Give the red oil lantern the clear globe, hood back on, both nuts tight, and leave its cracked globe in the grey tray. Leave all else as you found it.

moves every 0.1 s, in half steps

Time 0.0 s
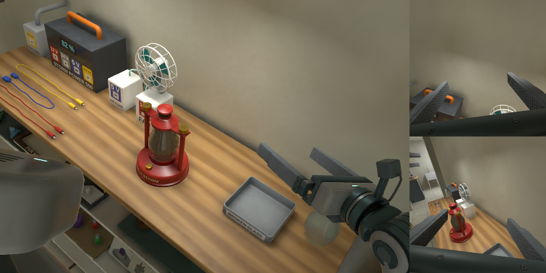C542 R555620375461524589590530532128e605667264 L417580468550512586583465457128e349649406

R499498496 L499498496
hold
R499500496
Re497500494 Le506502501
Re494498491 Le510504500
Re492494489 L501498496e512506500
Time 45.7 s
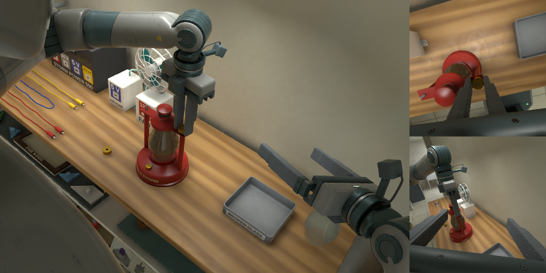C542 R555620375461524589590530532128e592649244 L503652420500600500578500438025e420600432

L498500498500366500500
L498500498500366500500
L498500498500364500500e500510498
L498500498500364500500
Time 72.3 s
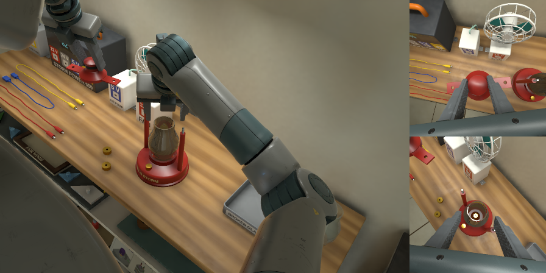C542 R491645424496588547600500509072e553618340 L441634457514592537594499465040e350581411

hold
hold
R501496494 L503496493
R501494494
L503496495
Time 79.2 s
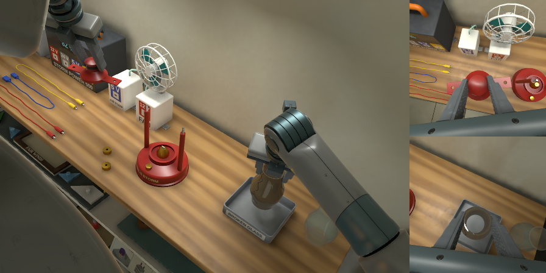C542 R560663397516588544594500466055e593625298 L442634457514592537594499465040e350582411

R499544494
R497544494
R497536496
R499526496
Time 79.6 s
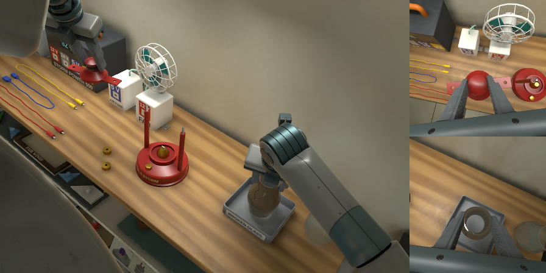C542 R559671397516589544594500465055e592629297 L442634457514592537594499465040e350582411

R499514496
R499506496
R499502496
hold
hold
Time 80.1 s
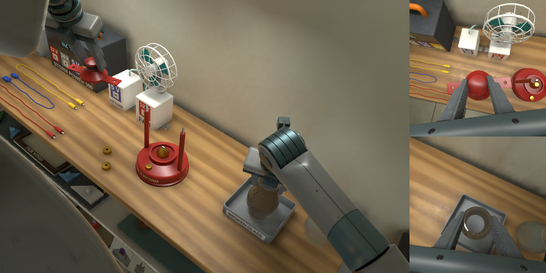C542 R559673397516588544594500466055e592630296 L442634457514592537594499465040e350582411

R502500498500500500517
hold
hold
hold
R499494496
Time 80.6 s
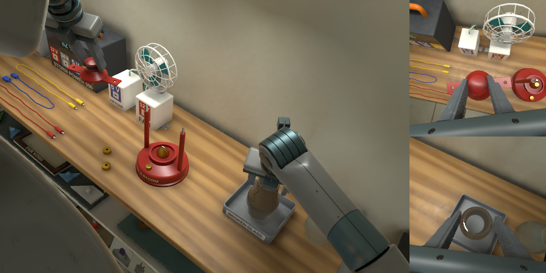C542 R559673397516588544594500466072e592630296 L442634457514592537594499465040e350582411

R497488493
R495476487
R496464480
R505454473500502500500
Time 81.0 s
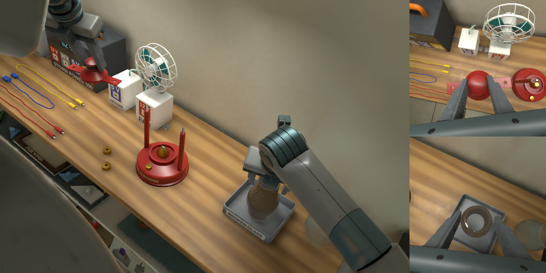C542 R559670395516588544594500466072e593629296 L442634457514592537594499465040e350582411

R518450464498506500500
R541456456498510502500
R566466449496516503500
R591476442496520503500
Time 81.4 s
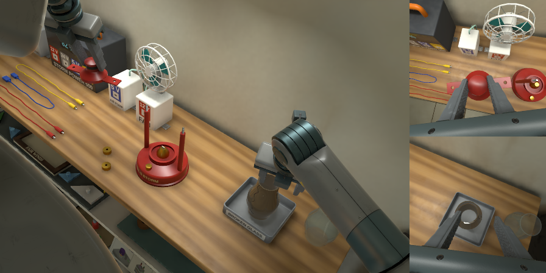C542 R565662388518589542592501460072e597625291 L442634457514592537594499465040e350582411

R605484440496522501500
R609490439498522500500
R599494445498520500500
R581494454498516500500
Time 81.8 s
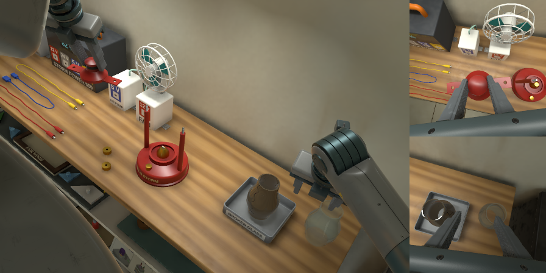C542 R584660378522590538586501448072e603622278 L442634457514592537594499465040e350582411

R559496467498512500500
R537496479
hold
hold
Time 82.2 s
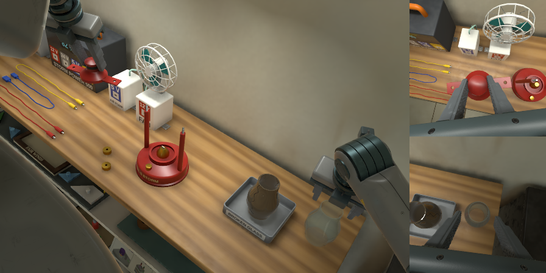C542 R592659374524590536583500444072e605621273 L442634457514592537594499465040e350582411

hold
R502508500
R505518503
R510530508
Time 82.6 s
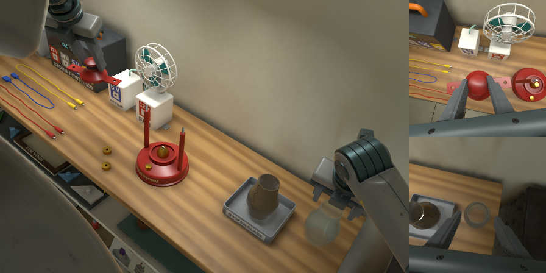C542 R592661374524590536583500444072e605622273 L442634457514592537594499466040e350582411

R512538512
R513544516
R513546516
R510538512500502500500
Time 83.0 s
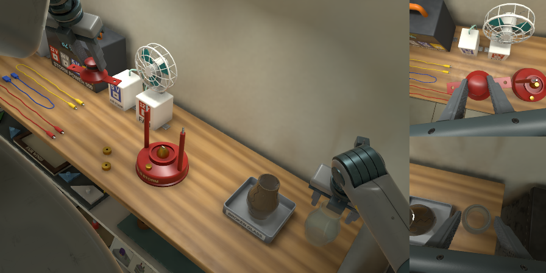C542 R594669377524590536583500444072e603625274 L442634457514592537594499465040e350582411

R508530509
R505520505 L499496496
R505512503
hold
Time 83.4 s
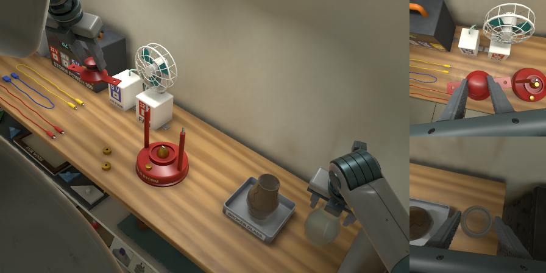C542 R595673379524590535582500443072e602627275 L442634457514592537594499465040e350582411

R502500498
hold
hold
R500498498500500500479
hold
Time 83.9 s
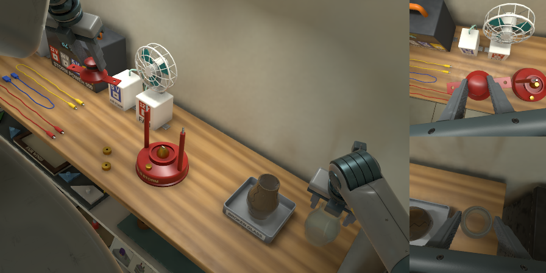C542 R596674379524590535582500443057e602627275 L441634457514592537594499466040e350582411

hold
hold
R501494496
R501486496500500500495
R500472498500498500500
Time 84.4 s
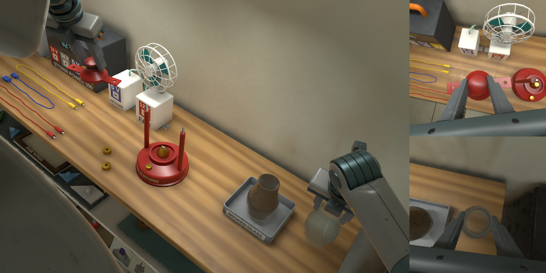C542 R596674379524591535582500443056e602627275 L442634457514592537594499465040e350582411

R496456501500496500500
R489438504500494500500
R481424508500492500500
R472410511500490500500
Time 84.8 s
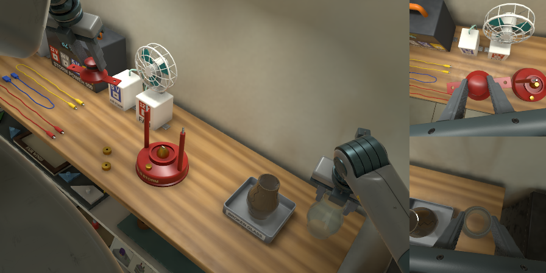C542 R595666380523591535584500445056e604622277 L442634457514592537594499465040e350582411

R461400518500486500500e507446546
R446396526498484500500
R433402533498482500500
R418414538498480500500
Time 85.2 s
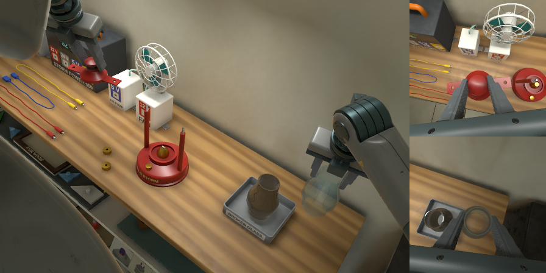C542 R585646385520591537589499454056e604613287 L442634457514592537594499466040e350582411

R408426544498480502500
R399438547500480502500
R392448551500480502500
R386458554500480500500e463450584
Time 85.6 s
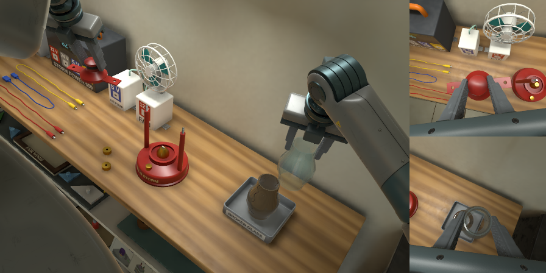C542 R568635394514591538594500466056e599606301 L442634457514592537594499466040e350582411

R384462554500480500500e459448583
R384462554502480500500e452450582
R382462555502480502500e441468584
R382462555502480502500
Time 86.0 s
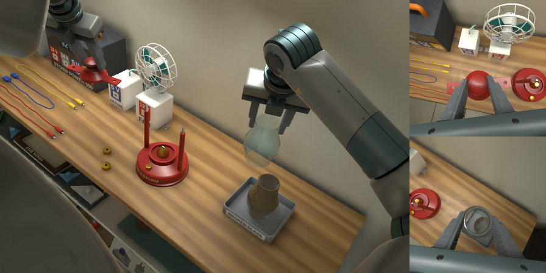C542 R547628404510591539597499477056e590598316 L441634457514592537594499466040e350582411

R380466555502480502500
R380468555502480500500
R380474553502480500500
R380478553502480500500
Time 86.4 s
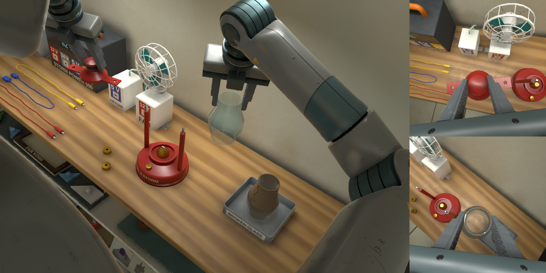C542 R525623415505591540599500490056e577593331 L442634457514592537594499466040e350582411

R380484553502480502500
R384488552504480501500
R391492549504482501500
R406494542504484499500
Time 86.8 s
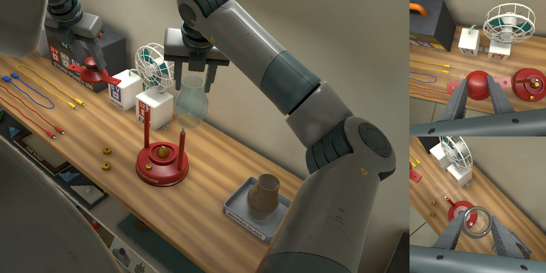C542 R504621425499591542600500502056e562589342 L441634457514592537594499466040e350582411

R421496533502486500500
R439496524502490500500
R458496516502494502500
R475496509502496502500
